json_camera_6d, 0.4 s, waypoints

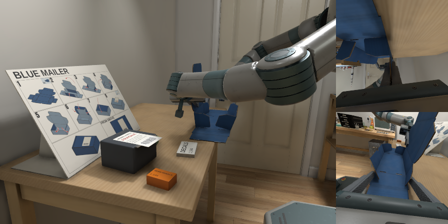R 268 -21 1185, -28 61 -74, -95 -7 30, 128. L 119 -34 978, 32 21 92, -94 0 33, 3. Base. Camera 1055, 0 -97 -24
{"right": {"position": [0.268, -0.021, 1.185], "rotation": [-0.136, -0.787, -0.602, -0.950, -0.069, 0.305], "gripper": 0.128}, "left": {"position": [0.119, -0.034, 0.978], "rotation": [-0.072, 0.978, -0.196, -0.945, -0.004, 0.327], "gripper": 0.003}, "base": [0.000, 0.000, 0.000]}

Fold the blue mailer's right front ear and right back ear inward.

{"right": {"position": [0.270, -0.021, 1.182], "rotation": [-0.133, -0.787, -0.603, -0.952, -0.067, 0.297], "gripper": 0.118}, "left": {"position": [0.119, -0.031, 0.979], "rotation": [-0.073, 0.978, -0.197, -0.947, -0.005, 0.323], "gripper": 0.000}, "base": [0.000, 0.000, 0.000]}
